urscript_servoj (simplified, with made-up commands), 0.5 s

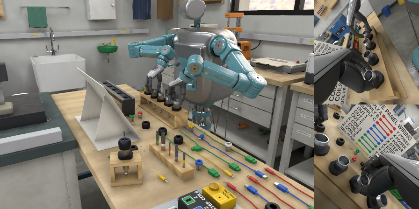R joints 90 4 -90 115 46 -102 101, 397 61 122, 0 0 -100, 100 8 0, 25, tips 15 25 125, 24 66 125, 6 65 125. L joints 26 62 -9 119 93 -83 -35, 398 286 121, -1 0 -100, -34 94 0, 25, tips 15 -26 124, 24 -67 125, 6 -65 125. Torso joints 300. Base. Camera 1049 1247 521, -46 -82 -34, -87 49 0
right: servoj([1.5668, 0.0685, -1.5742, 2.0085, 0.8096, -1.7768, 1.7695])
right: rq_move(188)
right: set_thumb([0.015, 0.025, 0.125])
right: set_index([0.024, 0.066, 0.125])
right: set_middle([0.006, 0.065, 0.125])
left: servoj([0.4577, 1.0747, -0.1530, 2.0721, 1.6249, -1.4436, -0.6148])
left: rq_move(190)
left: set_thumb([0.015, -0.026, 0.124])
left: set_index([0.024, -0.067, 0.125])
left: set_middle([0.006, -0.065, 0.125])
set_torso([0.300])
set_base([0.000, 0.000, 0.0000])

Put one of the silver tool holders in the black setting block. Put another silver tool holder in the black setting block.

right: servoj([1.7736, 0.0696, -1.5320, 2.0124, 1.0261, -1.7509, 1.7972])
right: rq_move(234)
right: set_thumb([0.018, 0.053, 0.115])
right: set_index([0.022, 0.053, 0.121])
right: set_middle([0.006, 0.054, 0.120])
left: servoj([0.6870, 1.0869, -0.1701, 2.0778, 1.7249, -1.5748, -0.4790])
left: rq_move(235)
left: set_thumb([0.018, -0.050, 0.116])
left: set_index([0.022, -0.055, 0.122])
left: set_middle([0.006, -0.056, 0.121])
